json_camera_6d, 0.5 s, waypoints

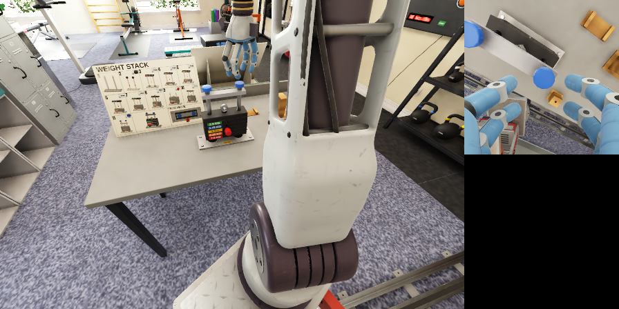R 29 -287 593, 0 70 71, 66 -54 52, 53, tips 18 -35 147, 18 34 147, -18 34 147, -18 -34 147. Base. Head -41 46. Camera 1329, 0 -69 -72
{"arm": {"position": [0.029, -0.287, 0.593], "rotation": [-0.748, -0.472, 0.466, 0.663, -0.537, 0.522], "gripper": 0.053, "thumb": [0.018, -0.035, 0.147], "index": [0.018, 0.034, 0.147], "middle": [-0.018, 0.034, 0.147], "ring": [-0.018, -0.034, 0.147]}, "base": [0.000, 0.000, 0.000], "head": [-0.707, 0.804]}

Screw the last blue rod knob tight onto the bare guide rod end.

{"arm": {"position": [0.036, -0.286, 0.514], "rotation": [-0.749, -0.471, 0.467, 0.663, -0.535, 0.523], "gripper": 0.060, "thumb": [0.018, -0.038, 0.147], "index": [0.018, 0.038, 0.147], "middle": [-0.018, 0.038, 0.147], "ring": [-0.018, -0.038, 0.147]}, "base": [0.000, 0.000, 0.000], "head": [-0.706, 0.805]}
